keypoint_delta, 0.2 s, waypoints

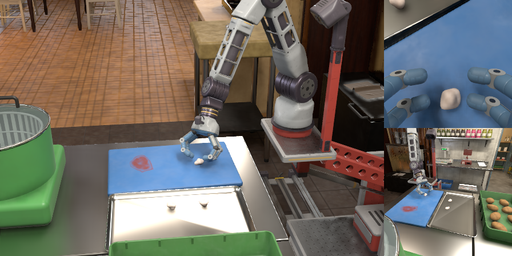R 13 828 1473, -25 81 -53, -90 0 43, 46, tips 18 -31 131, 18 31 131, -18 31 131, -18 -31 130. Camera 1776, 0 43 90, 100 1 0

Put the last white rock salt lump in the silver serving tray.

R499513499495499502503499498t500500500i500499500m500499500r500500500
